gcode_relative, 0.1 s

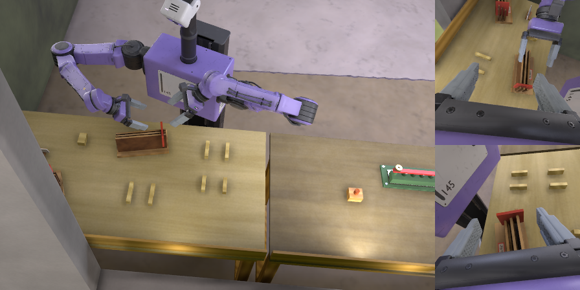R 291 -87 223, -43 68 -60, 85 53 0, 94. L 313 65 365, 40 -60 -69, -85 -53 -2, 94. Base. Camera 1199 557 1666, -53 -18 -83, -40 91 6

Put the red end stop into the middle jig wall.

T1 G91 G1 X-0.2 Y-0.3 Z0.4
T2 G91 G1 X0.0 Y0.0 Z0.0 A0.0 B0.0 C0.0 S94.0
